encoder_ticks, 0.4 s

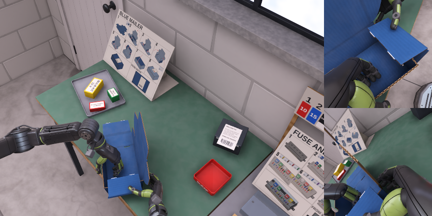R joints 23 21 -12 84 84 -63 26, 527 -87 916, -21 94 -28, 97 16 -19, 69, tips 18 4 124, 21 88 125, 4 88 125, -12 87 121, -28 90 109. L joints 48 23 -48 90 61 -86 13, 469 48 878, -39 -3 -92, -71 64 28, 50, tips 16 -13 124, 21 -78 125, 4 -78 125, -12 -73 121, -28 -76 109. Torso joints 434. Base. Camera 236 -541 2012, 43 47 -77, 74 -67 0
2315,2287,1911,3005,3007,1332,2343,69,18,4,124,21,88,125,4,88,125,-12,87,121,-28,90,109,2599,2304,1503,3074,2747,1072,2201,50,16,-13,124,21,-78,125,4,-78,125,-12,-73,121,-28,-76,109,434,0,0,2048

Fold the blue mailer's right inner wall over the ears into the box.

2317,2286,1909,2999,3005,1333,2336,53,11,9,124,21,87,125,4,87,125,-12,87,121,-27,91,109,2596,2302,1502,3071,2746,1070,2207,67,15,-7,124,21,-86,125,4,-92,126,-12,-94,121,-27,-87,109,433,0,0,2048
